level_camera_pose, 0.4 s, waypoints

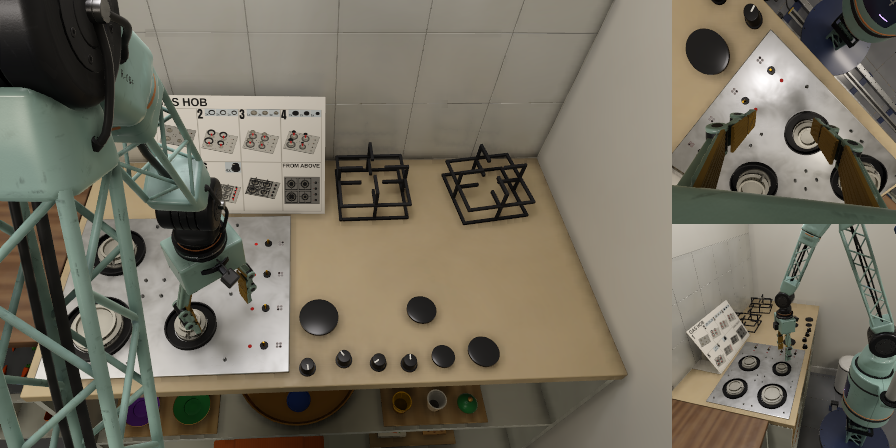R -213 929 496, -1 100 0, -79 -1 -61, 107. Camera 1005, 2 79 61, 100 -3 0
R447732374499600500421499439107

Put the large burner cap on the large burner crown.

R484733378500600500430500429107
